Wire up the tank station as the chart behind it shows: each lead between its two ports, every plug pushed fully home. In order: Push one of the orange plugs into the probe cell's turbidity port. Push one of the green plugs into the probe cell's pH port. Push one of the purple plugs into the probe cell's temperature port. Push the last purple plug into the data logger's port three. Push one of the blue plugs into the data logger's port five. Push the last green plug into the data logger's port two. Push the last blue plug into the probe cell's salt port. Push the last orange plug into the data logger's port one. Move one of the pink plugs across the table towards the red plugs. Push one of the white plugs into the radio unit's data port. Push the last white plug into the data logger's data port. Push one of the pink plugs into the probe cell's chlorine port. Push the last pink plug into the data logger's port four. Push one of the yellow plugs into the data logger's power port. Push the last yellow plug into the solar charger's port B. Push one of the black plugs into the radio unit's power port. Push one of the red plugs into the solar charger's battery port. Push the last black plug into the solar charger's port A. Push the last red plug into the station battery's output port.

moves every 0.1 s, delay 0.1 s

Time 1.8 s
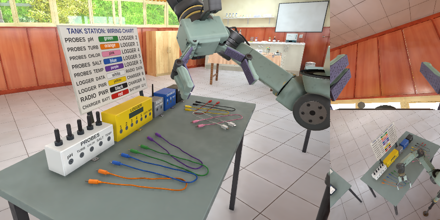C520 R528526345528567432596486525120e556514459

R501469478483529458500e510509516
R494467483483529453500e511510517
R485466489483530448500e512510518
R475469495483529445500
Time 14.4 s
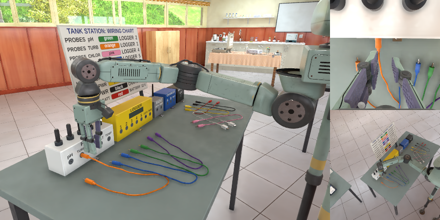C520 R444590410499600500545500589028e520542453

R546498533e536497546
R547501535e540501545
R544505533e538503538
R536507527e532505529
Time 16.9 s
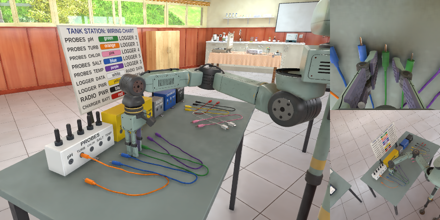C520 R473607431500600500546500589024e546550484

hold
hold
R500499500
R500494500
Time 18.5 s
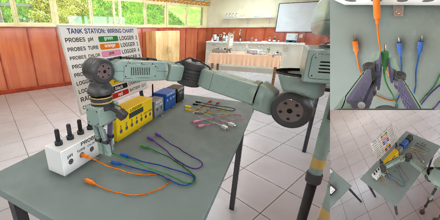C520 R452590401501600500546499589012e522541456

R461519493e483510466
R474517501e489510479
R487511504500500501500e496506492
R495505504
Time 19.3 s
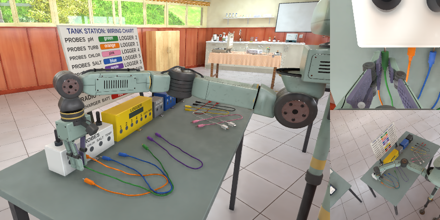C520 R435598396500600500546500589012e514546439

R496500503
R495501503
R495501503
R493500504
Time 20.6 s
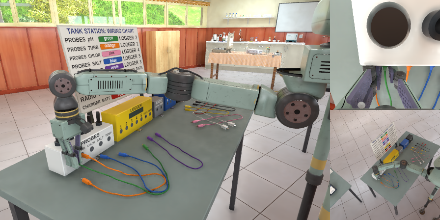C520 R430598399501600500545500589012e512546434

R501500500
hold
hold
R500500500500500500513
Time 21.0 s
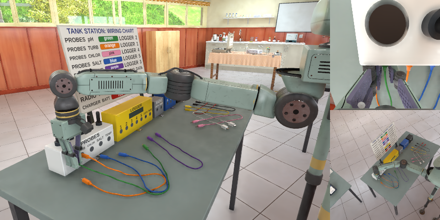C520 R430598399500600500546500589012e512546435

hold
hold
hold
hold
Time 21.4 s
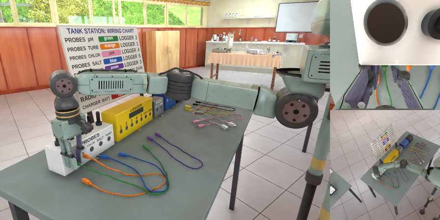C520 R430598399500600500546500589025e512546435

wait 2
R503496499
R506490498
R512482499500501500500e505488511
R518479502500502500531e509486519
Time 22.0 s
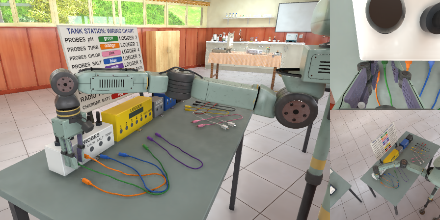C520 R431596398500600500546500589025e513545436

R524483514500504500500e514489531
R529490527500505499500e520494541
R534496537499507499500e526497549
R538499543499509499500e531498551
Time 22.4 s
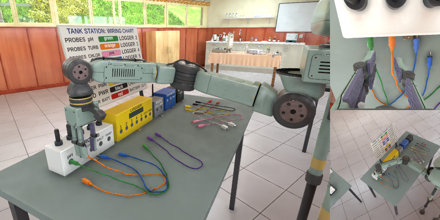C520 R441589404500600500550500587038e519541449

R540500547500509499500e536499550
R541500548500509499500e540499547
R540500546500509499500e541500542
R540500547500509499500e544500539
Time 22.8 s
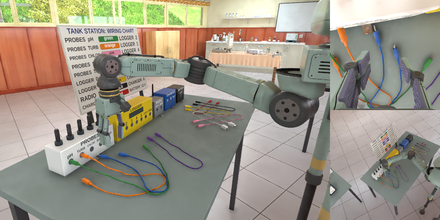C520 R457589423499600500561500580056e534540471

R539501546499509499500e544501534
R539501546499509499500e545502530
R536503543500508499500e543503525
R533506538500507499500e539504520
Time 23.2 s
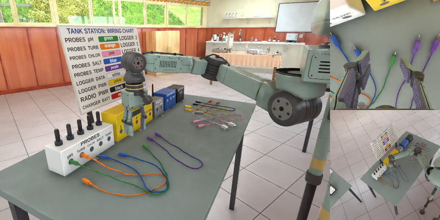C520 R474589443499600500571501571056e553540487

R523508527500506499500
R514507517500504499500
R506504508
hold
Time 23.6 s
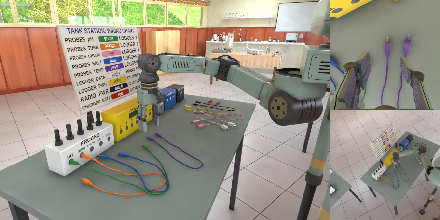C520 R485592455499600500577501564056e566542494

R500500500
hold
R500501500500500500474
R500504500
R500508501
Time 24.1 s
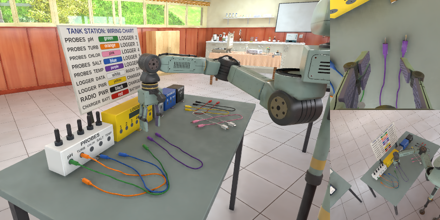C520 R485592456500600500577500564056e567543494

R500515501
R500521500
R500524499500499500500e499510501
R500524500e500508501
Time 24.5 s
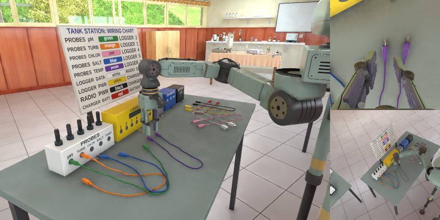C520 R485598456500600500577500564030e567546494

R500517500500500500500
R500511500
R500505500
R500502500
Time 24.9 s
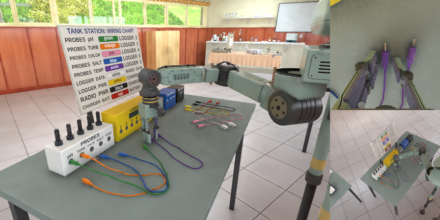C520 R485606456500600500576500565030e567549495

hold
hold
R500500500500500500470
hold
hold
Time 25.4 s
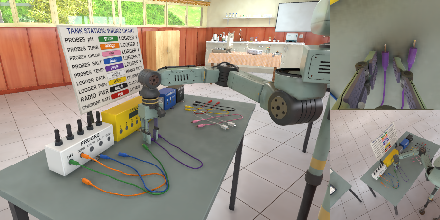C520 R485607456500600500576500565029e567549495

hold
hold
hold
R500499500
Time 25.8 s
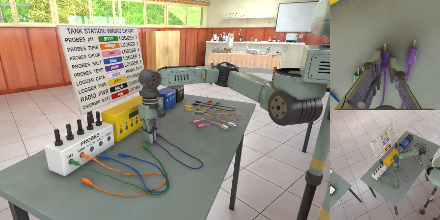C520 R485607456500600500576500565012e567549495

R500494500
R500488500
R500478499
R498470497500499500500
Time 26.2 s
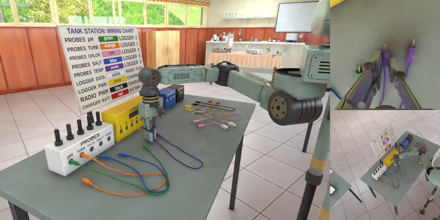C520 R485604456500600500576500565012e567548495

R495469489500495500500
R490475479500491500500e481486490
R479485469500487500500e471487485
R469494465500484500500
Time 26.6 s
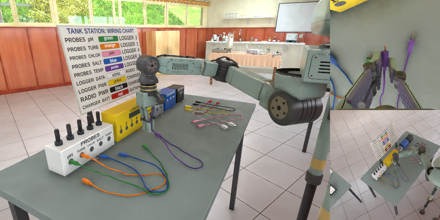C520 R483592451500600500572501570012e563543492

R460502466500482500500
R454508471500483500500
R456515483500488501500
R463518494500492501500e474507480
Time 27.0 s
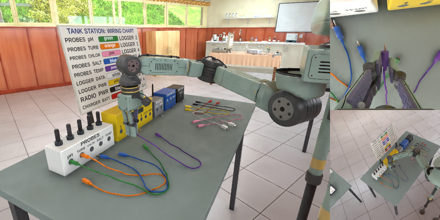C520 R467592437501600500552500585012e544543481

R476515501500496501500e487505489
R487509503
R495505503
hold
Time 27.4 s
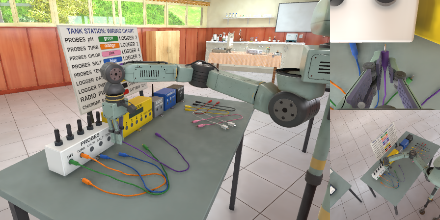C520 R456598436501600500546500589012e536545475

hold
hold
R498500502
R495500503500499501500
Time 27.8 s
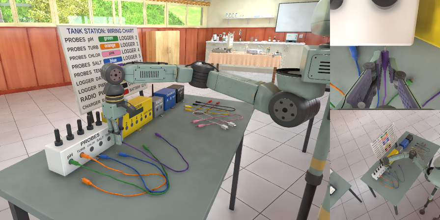C520 R455598436500600500546500589012e537546475

R494500503
R494500503
R493500504
R491500505501500500500
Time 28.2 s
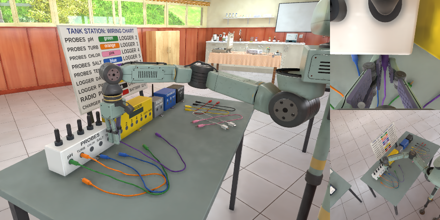C520 R453598437500600499545501589012e536546474

R488500507
R488500507
R489500506
hold
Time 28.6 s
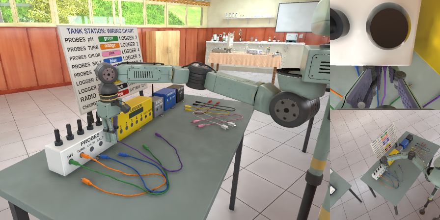C520 R450598439501600500545500589012e533547472

hold
R497500502
R501500501
R501500500
hold
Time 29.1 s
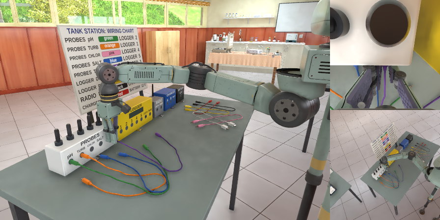C520 R450598439500600500545500589012e534547473

hold
R501500500500500500513
hold
hold
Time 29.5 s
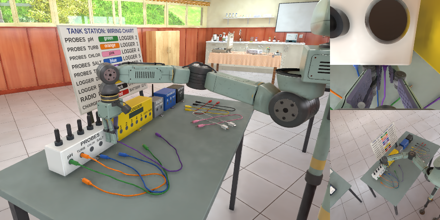C520 R450599439500600500545500589013e534547473

hold
hold
hold
R501496499
R504491498
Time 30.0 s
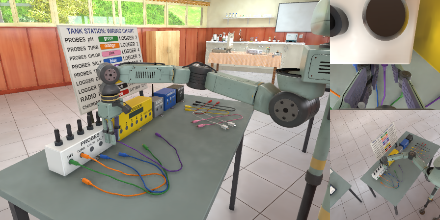C520 R451599439500600500545500589025e534547473

R511485499500501500500e507488505
R520479501500504500500
R531480510500507500531
R540489522499512499500
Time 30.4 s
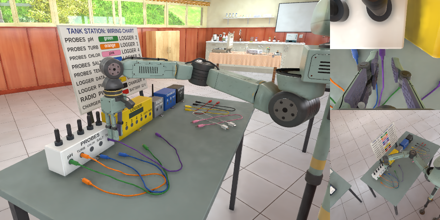C520 R455592438499600500547500588025e537542475

R547496533499516499500e546497532
R552499538500518499500e554496532
R552501539500519500500e557500529
R549504537499518499500e553503523
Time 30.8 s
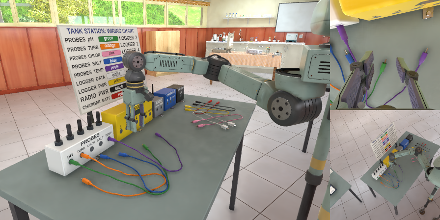C520 R475589451499600500565500576047e557541489

R540506530499514499500
R528507521500510499500
R515506511500506499500
R506504505
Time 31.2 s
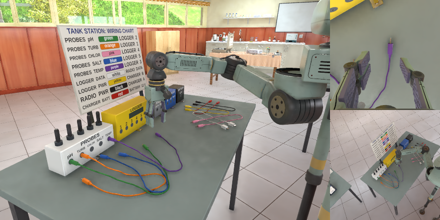C520 R492591464499600500580501561056e576542497

hold
R500500500
hold
R500502500500499499474
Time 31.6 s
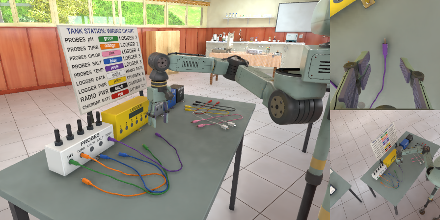C520 R493592465499600500581501559056e577543497

R500506500
R500512500500499500500
R500519500
R500523500e500509501
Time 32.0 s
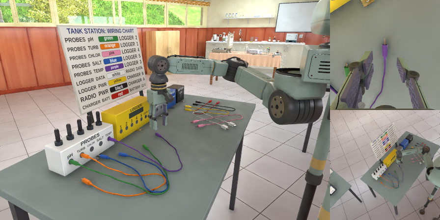C520 R493596465500600500580500560041e577544497

R500525500e501508501
R500521501e501508501
R500515500e501507501
R500507500e499504500
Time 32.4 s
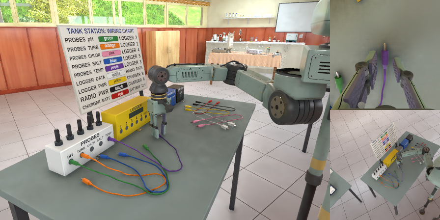C520 R493606465500600500580500560030e577548498

Re499504500
hold
R500500500
hold
